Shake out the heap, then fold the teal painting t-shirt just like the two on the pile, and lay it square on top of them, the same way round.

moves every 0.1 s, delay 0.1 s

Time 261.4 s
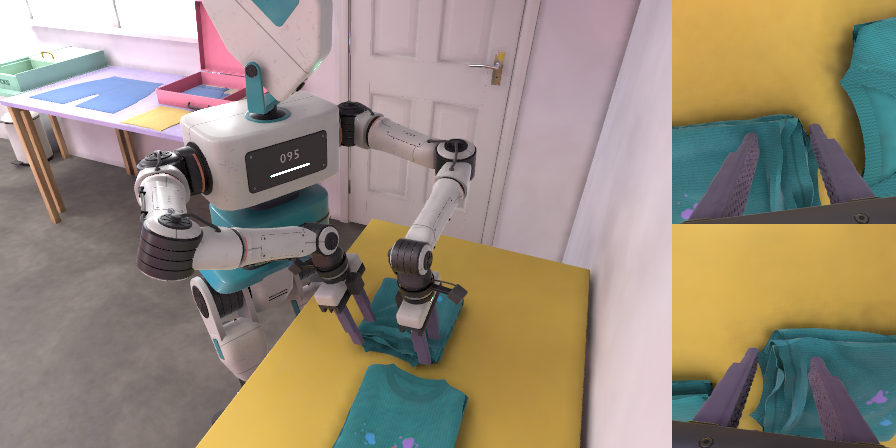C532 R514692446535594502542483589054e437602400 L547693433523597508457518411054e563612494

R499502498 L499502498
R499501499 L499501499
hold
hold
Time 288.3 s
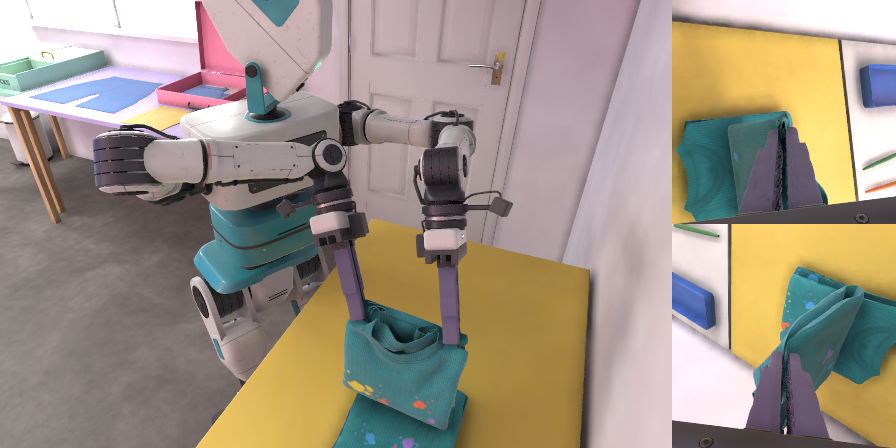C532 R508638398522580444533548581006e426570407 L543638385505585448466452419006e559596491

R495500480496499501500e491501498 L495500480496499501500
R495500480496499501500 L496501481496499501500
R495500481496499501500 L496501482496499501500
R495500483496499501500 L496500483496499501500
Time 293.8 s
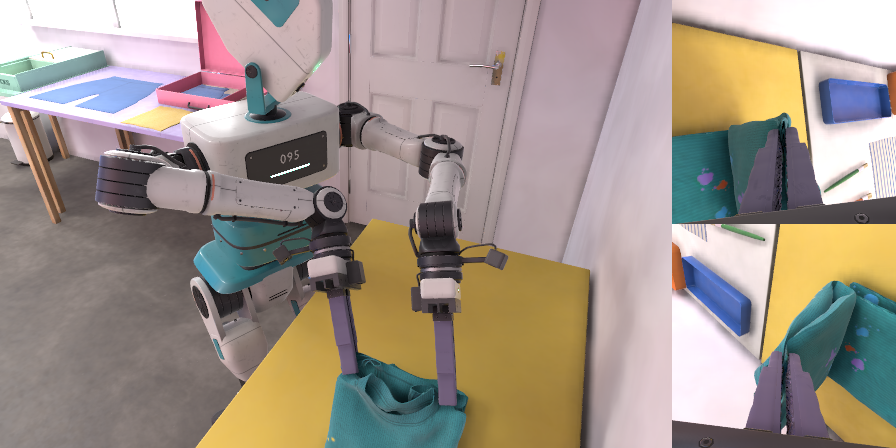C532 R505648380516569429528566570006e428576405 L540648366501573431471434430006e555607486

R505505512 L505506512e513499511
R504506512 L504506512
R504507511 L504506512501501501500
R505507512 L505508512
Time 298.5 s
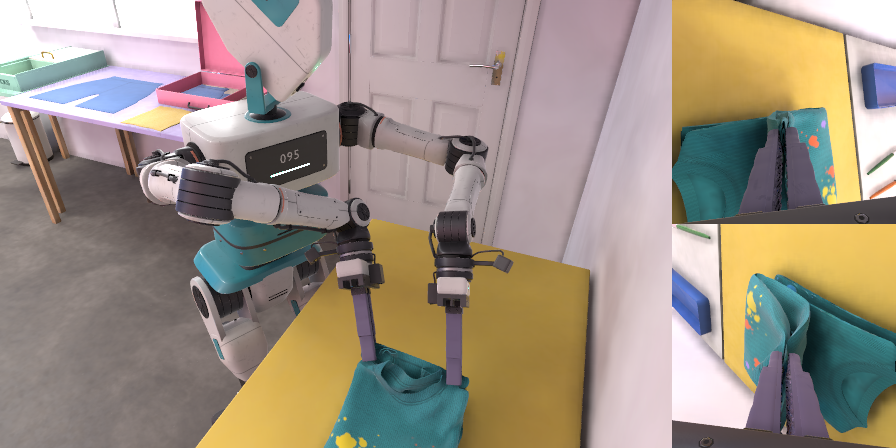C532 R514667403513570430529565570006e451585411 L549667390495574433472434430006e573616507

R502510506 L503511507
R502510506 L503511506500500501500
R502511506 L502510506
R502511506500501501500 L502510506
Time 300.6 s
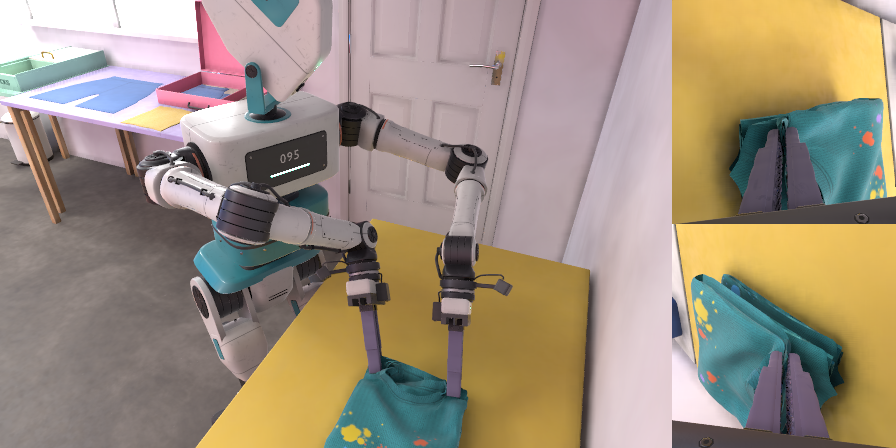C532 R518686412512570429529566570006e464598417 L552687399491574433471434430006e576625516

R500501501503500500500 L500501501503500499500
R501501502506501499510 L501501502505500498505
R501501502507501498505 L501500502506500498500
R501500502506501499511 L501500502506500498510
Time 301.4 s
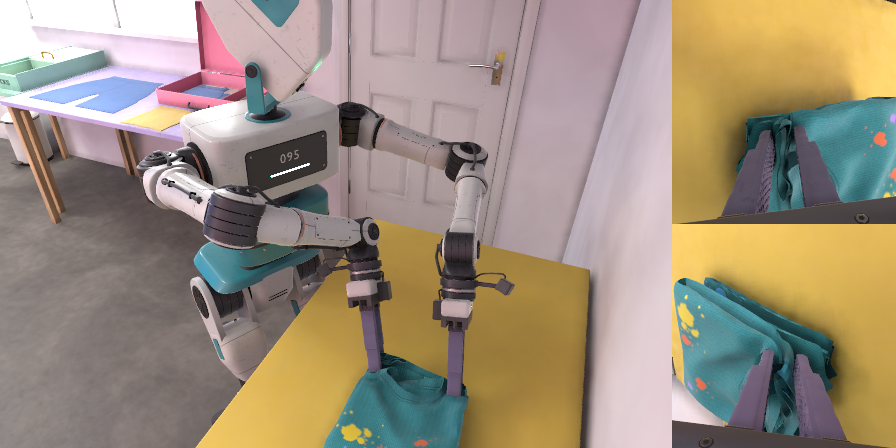C532 R519686414512579440532554578022e459597413 L553687401495583445468446422022e574621511

R501500503507501499500 L502500503507500498500
R501501504508501498504 L501500503508500498505
R501500503508501498500 L502500503508500497500
R501500503508501499505 L501501503508501497505
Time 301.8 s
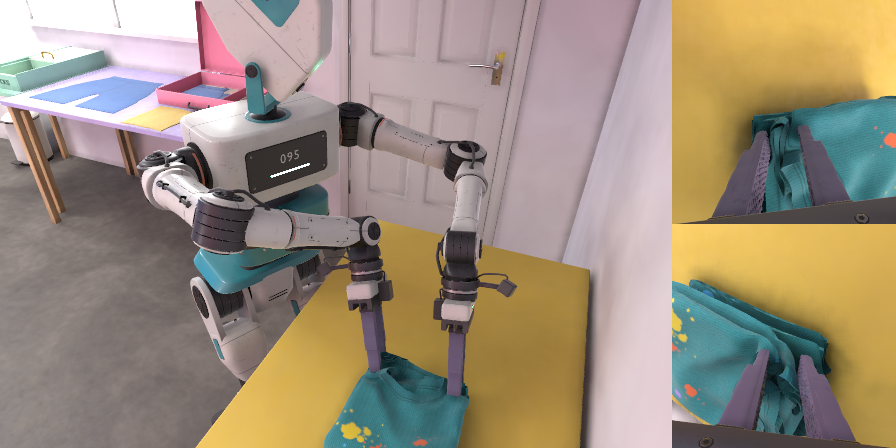C532 R519686415512586450534544583031e455598410 L554687402497589454466456417031e572619507

R502500503508501499500 L501500504507500497500
R502501504508501499505 L501500504507500498505
R502500504508501499500 L502499503508500498500
R502499504508501498505 L502499504508500498505
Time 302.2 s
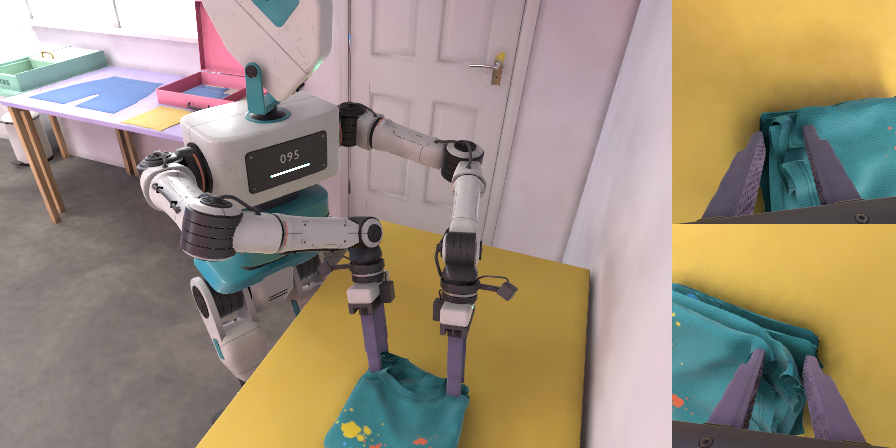C532 R520686417513591461536533587041e451598407 L554687404500594465464467413041e569616502

R502499503508500498500 L501500504508501497500
R501500503508500499500 L501500504507501497500
R501500502 L501500502505500499500
hold
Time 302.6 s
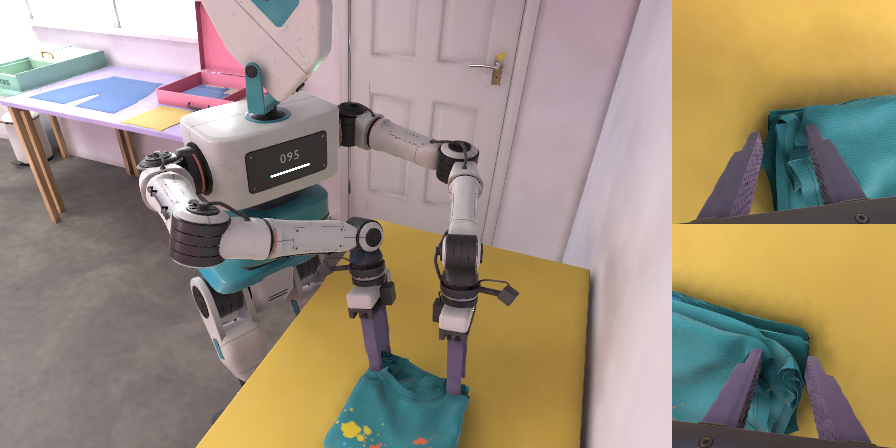C532 R520686418514595472537521590046e447600405 L555686405503597476463479410046e565614496

R500500501500500500500
hold
hold
hold
R500497499504500500500 L500497499503500499500
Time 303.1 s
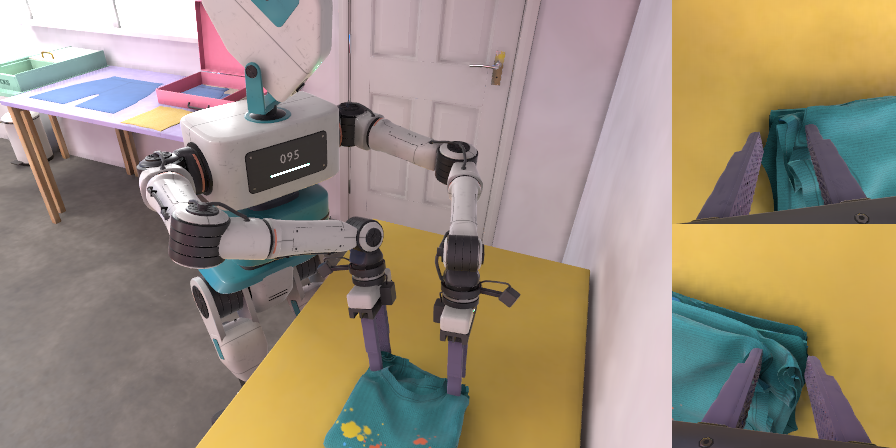C532 R520686419514595472537521590046e447600404 L555686405503597477463479409046e564614495

R499494498508501500500 L499493499506500498500
R499493497509501501500 L499492498507500498500
R500494499508500501500 L500495498508500498500
R500496499508500500500 L500497498508500498500
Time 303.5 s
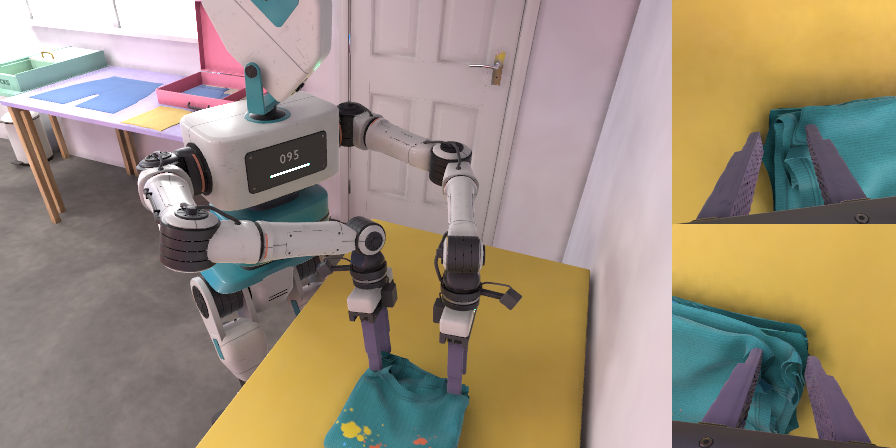C532 R520684418513598482537512592046e444600403 L555684405505599485463488408046e560612491

R499497498508501500500 L499497498507500498500
R499499497508501500500 L499498497507500499500
R500500497507500500500 L499500497507500500500
R499502497507499501500 L499502496506500499500
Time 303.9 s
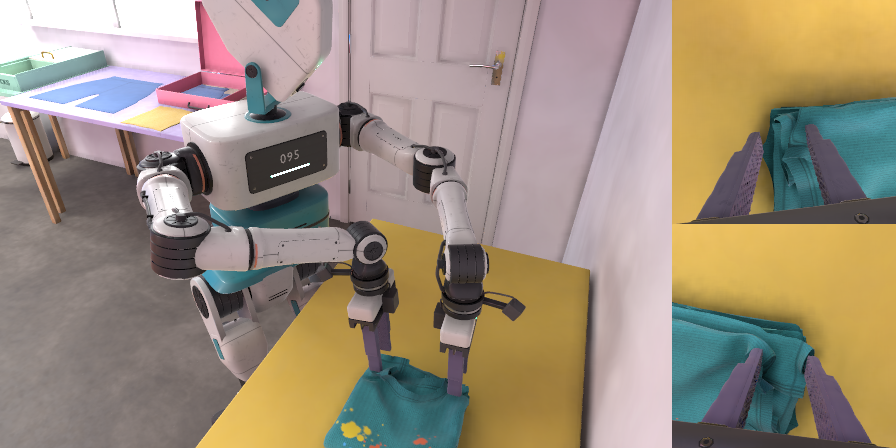C532 R520683417513599494538500592046e441602401 L555683404506600497462499407046e550611482

R499502497507500501500 L499501497505500499500
R499502498506500500500 L500501499504500500500
R499502499506500500500 L500501500503500500500e467503488
R500503500 L500502500
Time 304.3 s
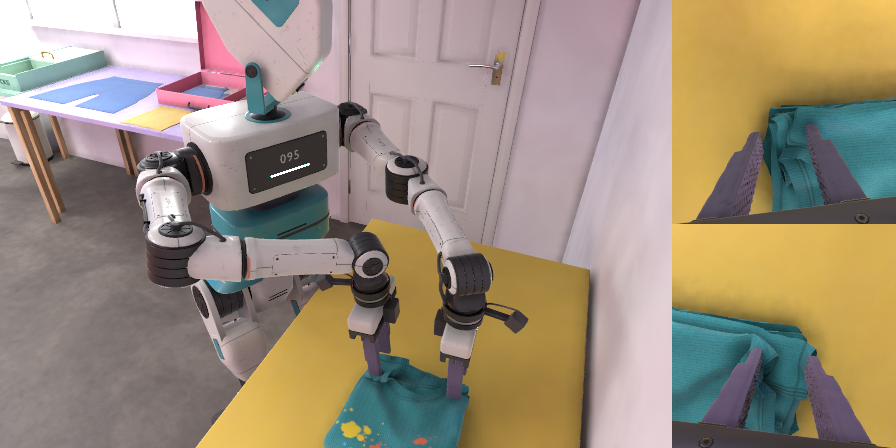C532 R520683416512599506538490592046e438606400 L554684403506600504462507408046e531613473

R500504500 L501503500500500499500e496502499
R500505500 L501505500e501502501
R500506500 L501506500e498503499
R500507500 L500506500
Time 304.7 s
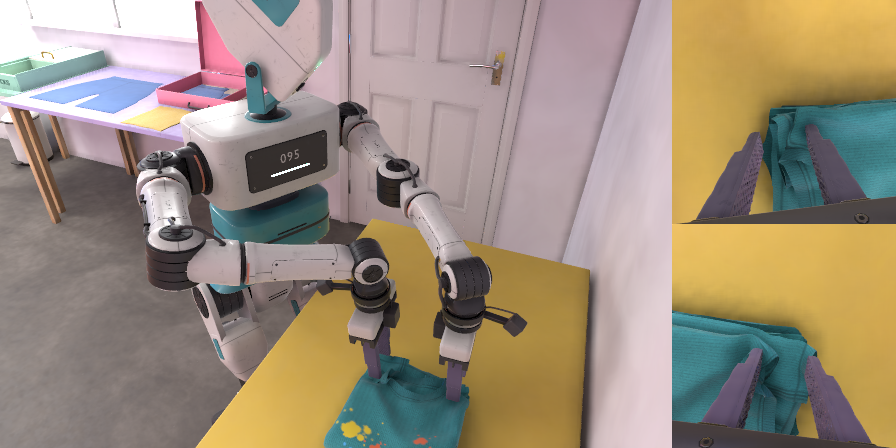C532 R520685416512599506538490592046e438606400 L554685403507600505462507408046e530614472

R500507500 L500506500
L500504500
L500502500
hold
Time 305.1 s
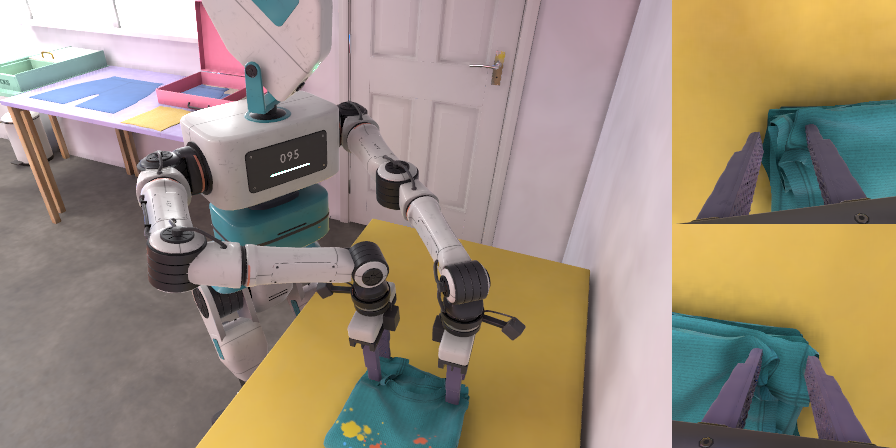C532 R520687416512599506538490592046e439607400 L554687403507600504462507408046e530615472

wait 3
L501502500499500499500e514500503
R500503501 Le526500511
R500503501500500499500e497501499 L501502501498500499500
R500502502e497500499 L501502502499500499500
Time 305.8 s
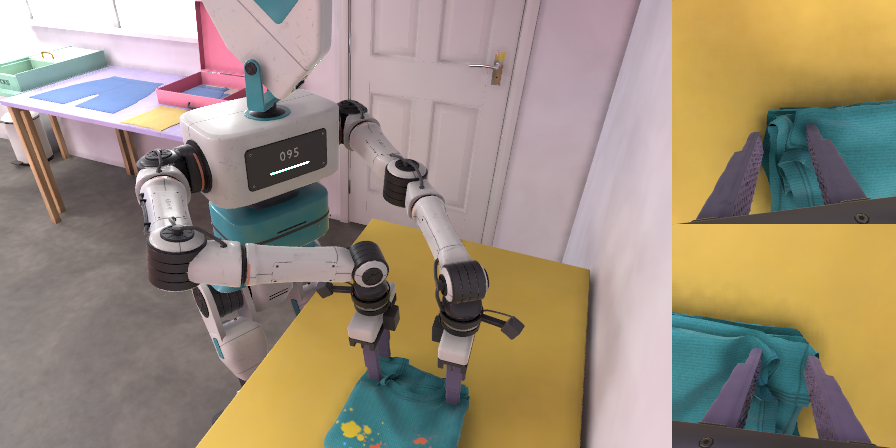C532 R520687416512599506538490592046e439607400 L554687403508600503462506408046e535615475

R501503502e499499500 L501502502499500499500
R501503503 L501502503
R501502504 L502501504
R501502504 L502502504
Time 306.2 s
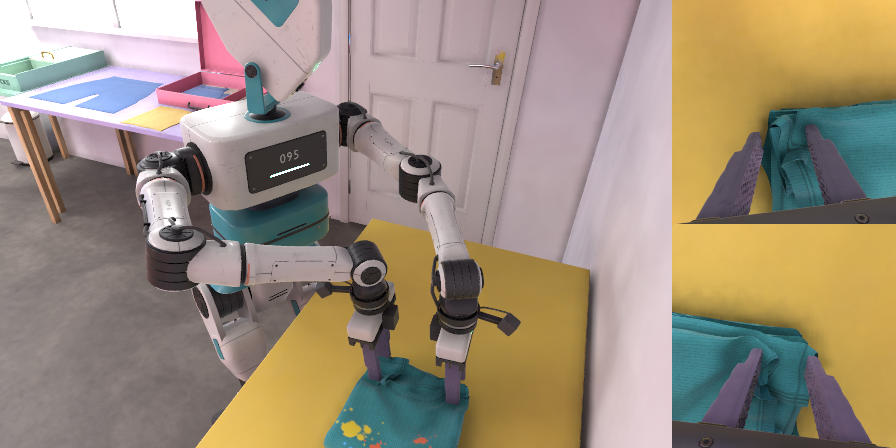C532 R520687417513599505538491592046e439607400 L554687404510600501462504408047e543614478

R502502505 L501502504
R502502506 L502501504
R503502506 L503501505
R503502506 L503501505
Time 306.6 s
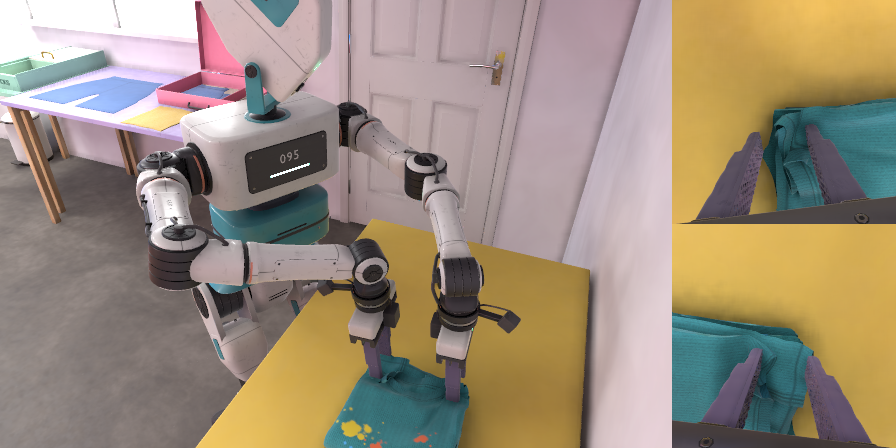C532 R520687418513599505538491592047e439606400 L555688405510600501462504408047e545614479

L502501504
hold
hold
hold
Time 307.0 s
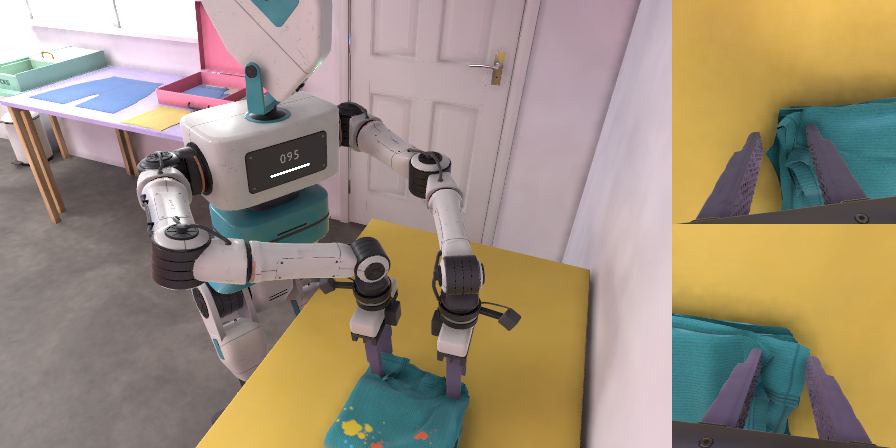C532 R521687419513599505538491592046e440606400 L555688406509600501462504408047e547614481

hold
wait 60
R501502503 L502501502
R502502505 L502501503
R502502506 L502501504502500500500
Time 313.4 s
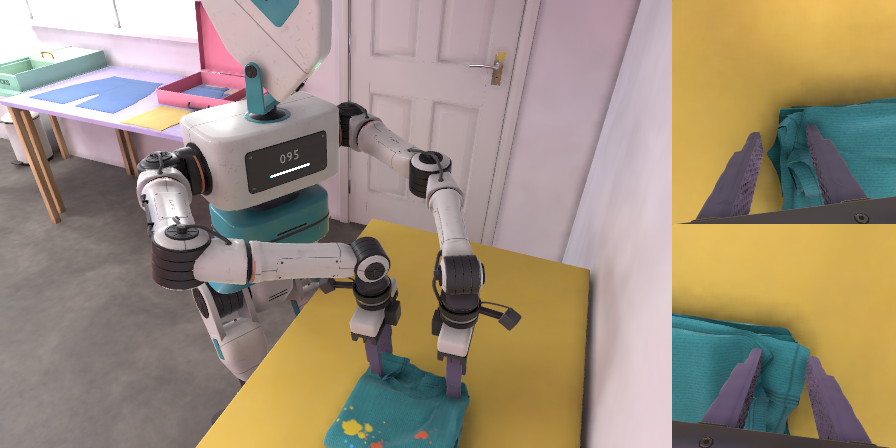C532 R521687420513599505538490592047e440606401 L555688407509600501462504408047e548614481

R502502505 L502501504
R502502505 L502501504
R502502505 L503501504501500499500
R502502506 L503502504
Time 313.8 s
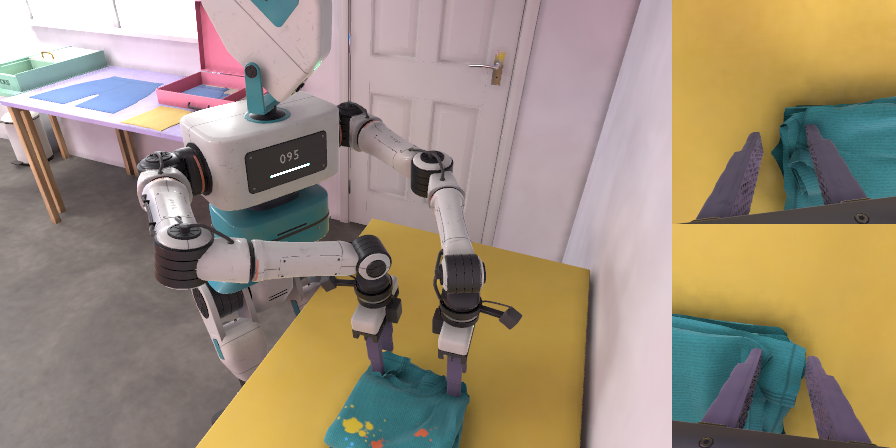C532 R522687421513599505538491592047e441606401 L556688408509600502462505408047e549613481

R502502506 L502501505
R503502506 L503501505
R503502505 L503502504
R502502504
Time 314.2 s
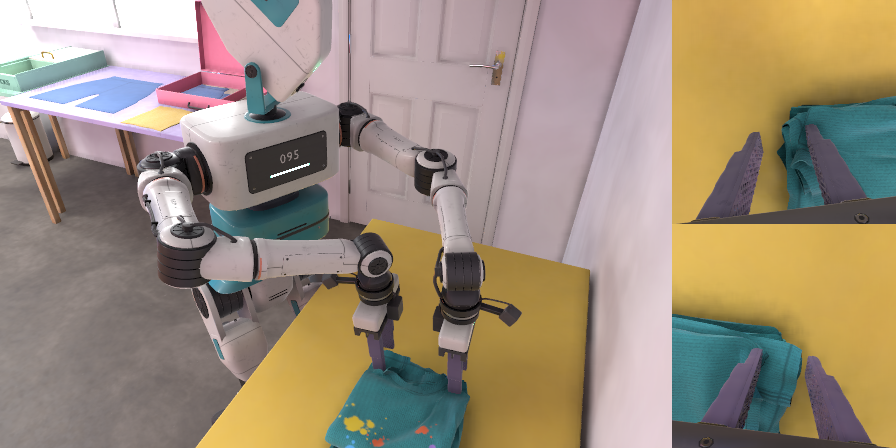C532 R522687423513599505538491592047e442606401 L557688410510599502462506408047e551613483

hold
hold
hold
L501501502502500499500
hold
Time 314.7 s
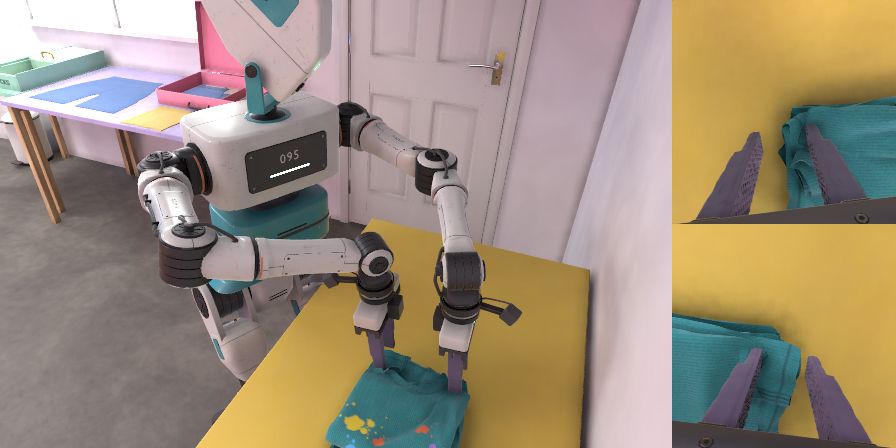C532 R523687423513599505538491592047e443606401 L557688410510599502462506408047e551613483

R500498501 L501498501
R500494502 L501494501
R501491501 L501491501
R501489500 L500489500
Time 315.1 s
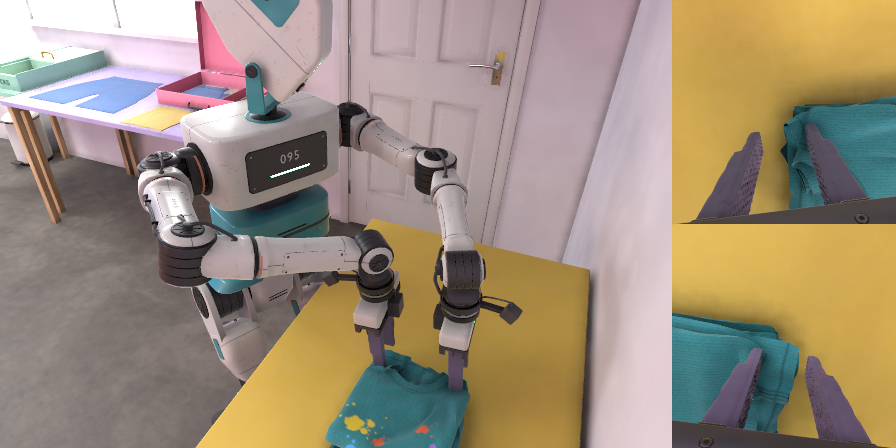C532 R523685424513599505538490592046e442606401 L557686410511599503462507408046e551613483

R500488500 L500488499
R500488500 L500487499
R500488499498500500500 L500487499498500501500
R500487498494500500500 L499487499495500502500
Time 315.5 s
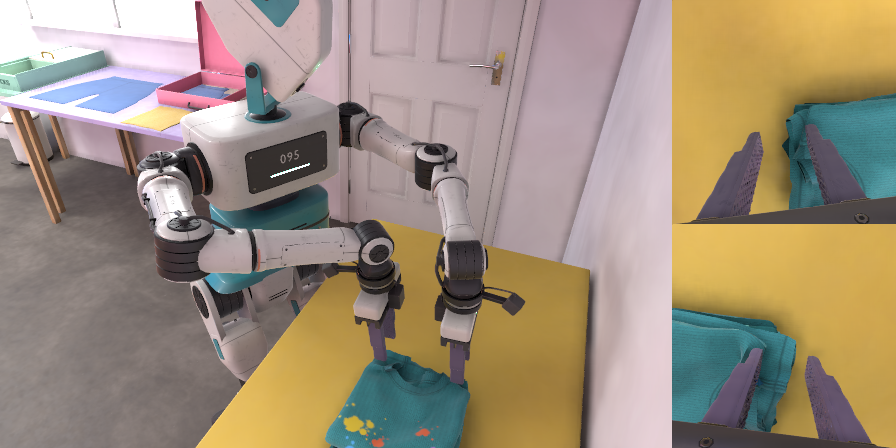C532 R523680423513599505538490592046e442604401 L557681410511599503462507408046e551610483

R500487499492500500500 L499487499494500502500
R499487499492500501500 L499487499494500502500
R498487497493500501500 L499487498493500502500
R498486498493499501500 L499486498493500502500
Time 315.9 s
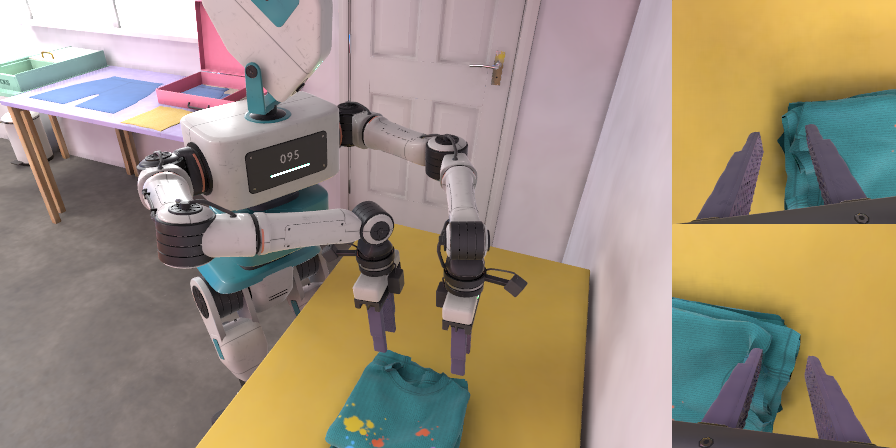C532 R522673422513599493538502593046e443597403 L556674409508599492462496408046e559606489

R498486499492499501500 L498485499494500502500
R498486499492500501500 L498485499494500502500
R497485499493500501500 L498485499494500502500
R497485499493500501500 L498484499494500502500
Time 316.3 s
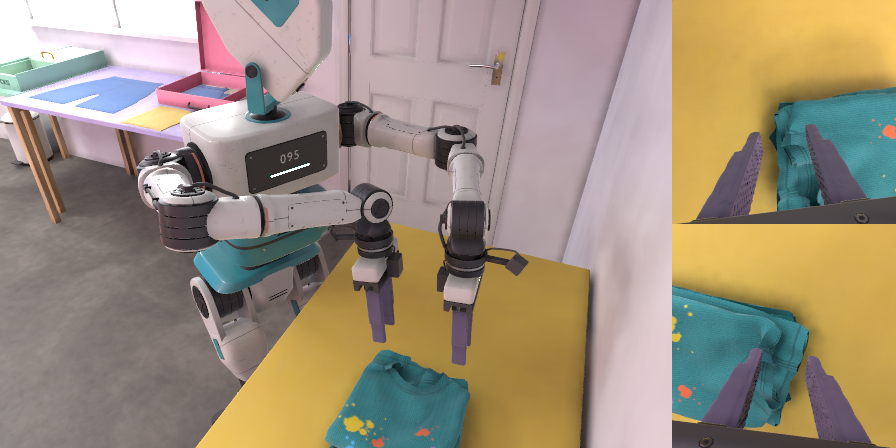C532 R521668422512598483537512592046e445593405 L556668409505599484462487408046e562605493

R497485499492500501500 L498484499493500502500
R497484498492499501500 L498484499493500502500
R497483498492499501500 L497483499494500502500
R496484499493500501500 L497483499494500502500
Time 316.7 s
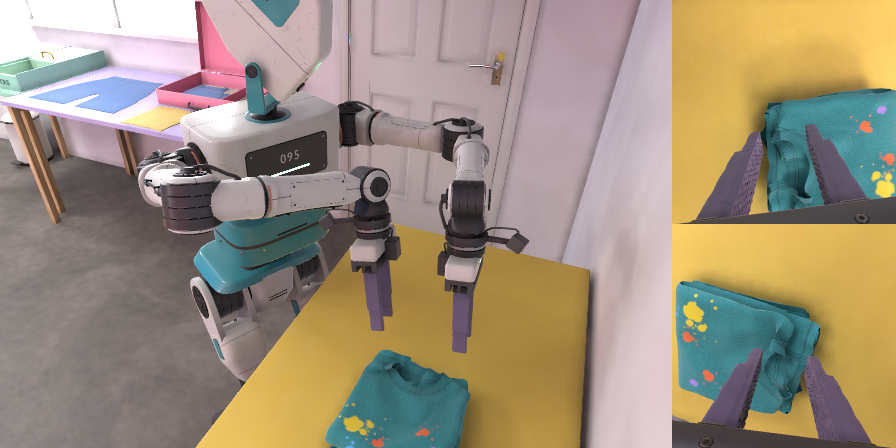C532 R520661421511595471536523590046e446587407 L555661408503596474463477410046e567603499

R496483500493500501500 L497483499494500502500
R497482500493500501500e503483509 L497482499494500502500
R497488500495500501500 L498487499496500502500
R498496500 L499495500498500501500
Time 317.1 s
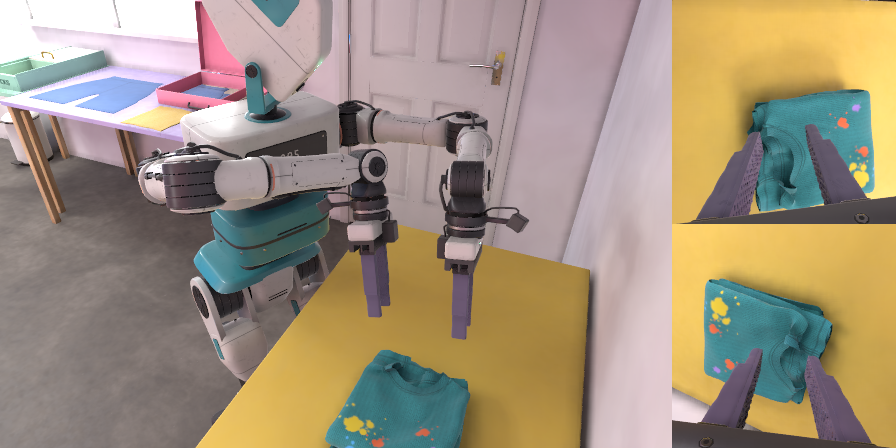C532 R519653421510592461536533587046e447580411 L553653408500594465464467413046e570601504

R500500499499500500500
hold
hold
R499500499501502500500 L504498511501500499500
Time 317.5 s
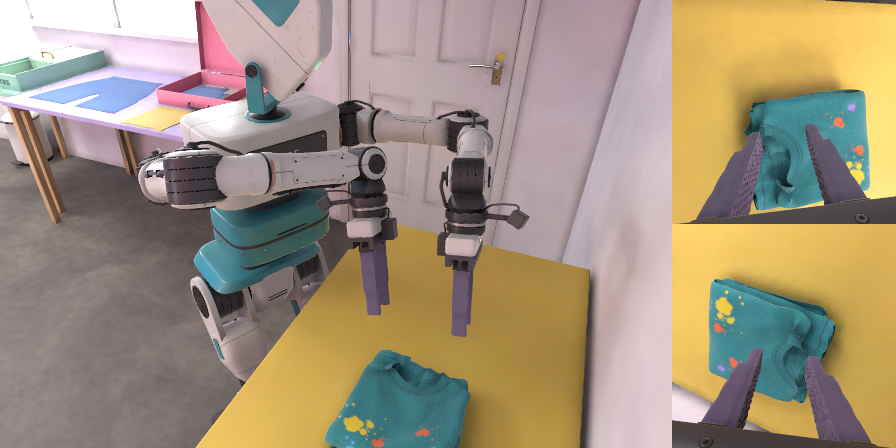C532 R518653421510591460536535587046e447579411 L553653408500593464464466413046e571600505

R498500497502505500500 L510496526503500499500
R498500497502507500500 L513494535503500499500
R498501497502508499500 L513494537503500499500
R498502497502508499500 L512494535504500499500
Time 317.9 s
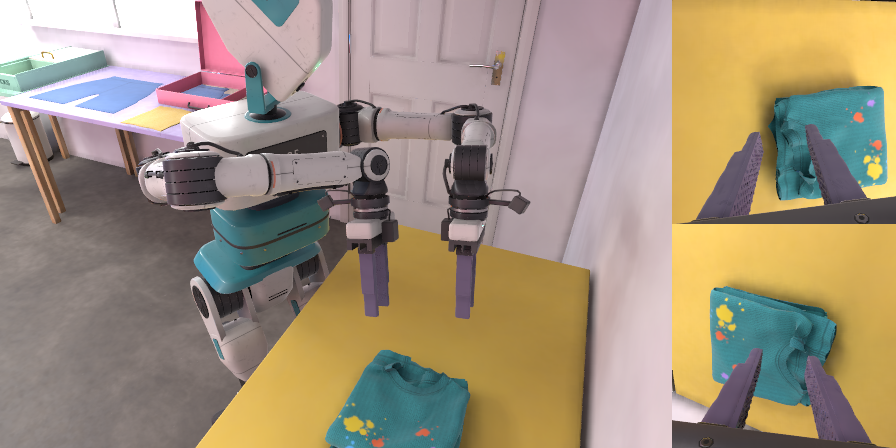C532 R518653420507592461543532584046e447579411 L558651420501594467463470412046e575599512

R497501496501507500500 L512494534504500499500
R498501497501507500500 L511496533504500499500
R499501498502508499500 L510496531504500498500
R499502498502507499500 L508497528504500498500
